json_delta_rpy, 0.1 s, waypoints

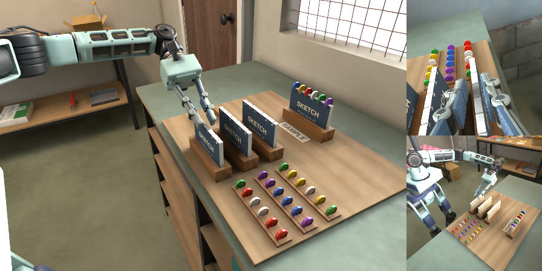R 511 81 136, -16 -87 -46, -99 17 2, 22. Base. Camera 212 -377 457, 45 70 -56, 81 -58 -7

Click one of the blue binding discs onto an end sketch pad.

{"arm": {"position": {"x": 0.2, "y": -29.5, "z": 20.0}, "rotation": {"roll": 9.4, "pitch": 5.1, "yaw": 12.8}, "grip": 0.12}, "base": {"forward": 0.0, "left": -0.2, "turn_left": 0.0}}
